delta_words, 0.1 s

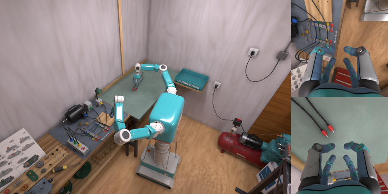R -65 1210 1670, -7 100 -7, -8 -8 -99, 34, tips 0 -24 123, 24 0 123, 0 24 123, -23 0 123. L -223 1074 978, -23 97 8, 90 18 40, 33, tips 0 23 124, 24 0 123, 0 -24 123, -24 0 124. Base. Camera 2226, 2 65 76, 100 -4 0

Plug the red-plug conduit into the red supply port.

R left 5 down 13 away 15 ccw 15 close 1i500500500m500500500r500500500 L right 0 open 1t500500500i500500500m500499500r500500500 B500500500
